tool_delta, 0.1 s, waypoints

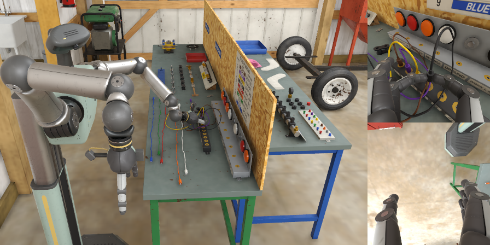R -161 622 716, 0 100 0, -6 0 100, 126, tips 0 -75 145, 23 74 147, 0 74 147, -23 74 147. L 123 970 1748, 71 43 56, 62 1 -79, 7, tips 0 15 129, 23 -77 145, 0 -10 131, -23 -77 146. Base. Camera 1057, 0 49 87, 100 0 0

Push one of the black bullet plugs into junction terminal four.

R500500500500500500500 L498500501500499500493t500488493i500500500m500519487r500500499 B500500500
